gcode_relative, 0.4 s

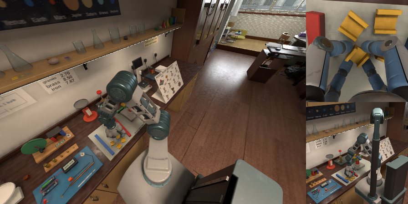R 431 29 28, 0 0 -100, 60 80 0, 30, tips 0 -24 158, 24 0 158, 0 25 158, -25 0 158. Base. Camera -6 104 777, 47 -51 -72, -74 -68 0

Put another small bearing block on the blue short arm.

G91 G1 X0.0 Y0.0 Z10.9 A0.0 B0.0 C0.0 S11.0
M100 (thumb) 0.0 27.1 -15.8
M100 (index) -35.2 0.0 -26.3
M100 (middle) 0.0 -39.9 -26.3
M100 (ring) 35.5 0.0 -26.1
